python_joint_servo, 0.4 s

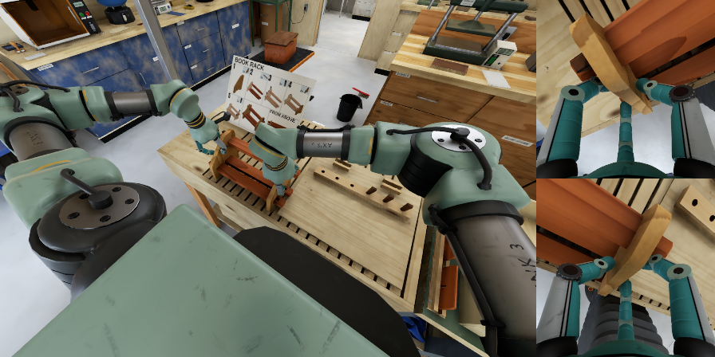R joints 91 -20 -103 89 -138 99 -9, 401 207 121, 33 1 -94, 1 -100 -1, 35, tips 0 -25 147, 23 13 147, -22 13 147. L joints 69 91 -82 115 -121 73 -84, 391 490 114, 27 -4 -96, 0 -100 5, 34, tips 0 25 146, 22 -12 147, -22 -13 147. Torso joints 486. Base. Camera 85 47 612, 48 33 -81, 57 -82 0
right.servo_j([1.584, -0.342, -1.798, 1.549, -2.416, 1.732, -0.165])
right.gripper.move(0.035)
right.move_thumb(0.000, -0.025, 0.147)
right.move_index(0.023, 0.013, 0.147)
right.move_middle(-0.022, 0.013, 0.147)
left.servo_j([1.198, 1.584, -1.433, 2.002, -2.109, 1.281, -1.465])
left.gripper.move(0.034)
left.move_thumb(0.000, 0.025, 0.146)
left.move_index(0.022, -0.012, 0.147)
left.move_middle(-0.022, -0.013, 0.147)
torso.move(0.486)
base.move(0.000, 0.000, 0.000)

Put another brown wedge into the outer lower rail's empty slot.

right.servo_j([1.621, -0.351, -1.776, 1.570, -2.391, 1.762, -0.164])
right.move_index(0.022, 0.012, 0.147)
left.servo_j([1.216, 1.594, -1.406, 2.055, -2.178, 1.365, -1.435])
left.gripper.move(0.035)
left.move_thumb(0.000, 0.025, 0.147)
left.move_middle(-0.022, -0.012, 0.147)
